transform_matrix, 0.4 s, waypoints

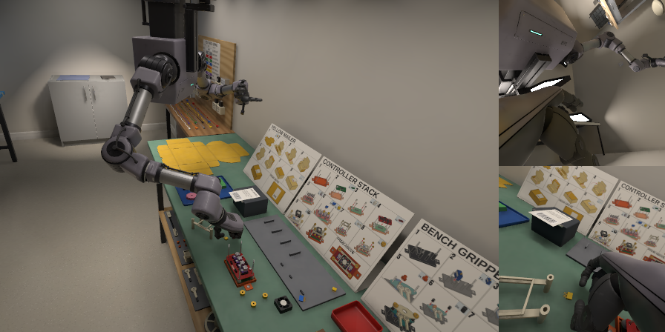R 382 -448 30, -11 15 -98, 80 60 1, 12, tips 15 26 108, 22 64 110, 5 43 74, -11 40 66, -27 38 60. L 358 107 416, 74 -64 18, 65 65 -39, 96, tips 15 12 123, 26 -105 124, 5 -106 125, -16 -106 122, -40 -102 103. Base. Camera 535 -1269 727, -10 89 -44, 99 15 7
right matrix: -0.595 0.796 -0.109 0.382 0.782 0.605 0.153 -0.448 0.188 0.006 -0.982 0.030; gripper: 0.012; thumb: 0.015 0.026 0.108; index: 0.022 0.064 0.110; middle: 0.005 0.043 0.074; ring: -0.011 0.040 0.066; little: -0.027 0.038 0.060
left matrix: -0.132 0.655 0.744 0.358 -0.409 0.648 -0.642 0.107 -0.903 -0.389 0.183 0.416; gripper: 0.096; thumb: 0.015 0.012 0.123; index: 0.026 -0.105 0.124; middle: 0.005 -0.106 0.125; ring: -0.016 -0.106 0.122; little: -0.040 -0.102 0.103
base: 0.000 0.000 0.000

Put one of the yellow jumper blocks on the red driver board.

right matrix: -0.594 0.797 -0.109 0.382 0.783 0.604 0.150 -0.448 0.185 0.003 -0.983 0.019; gripper: 0.010; thumb: 0.015 0.028 0.108; index: 0.022 0.063 0.110; ring: -0.011 0.040 0.067; little: -0.027 0.037 0.060
left matrix: -0.132 0.655 0.744 0.358 -0.409 0.647 -0.643 0.107 -0.903 -0.389 0.183 0.416
